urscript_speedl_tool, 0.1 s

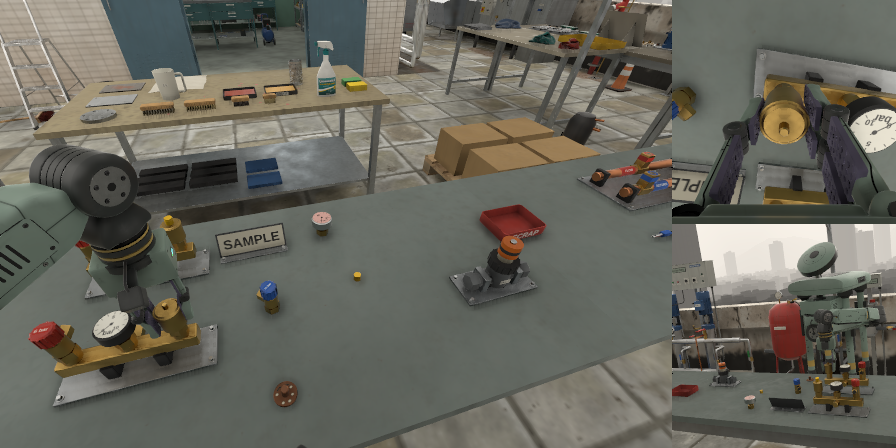R -263 418 275, 0 100 -1, -91 0 -42, 37. Base. Head -7 40. Camera 537, 0 65 76, 100 0 0

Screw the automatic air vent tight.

speedl(in_tool([0.000, 0.000, 0.000, 0.03, 0.01, 0.90]), a=5)
rq_move(198)
set_base([0.000, 0.000, 0.00])
set_head([0.00, 0.00])
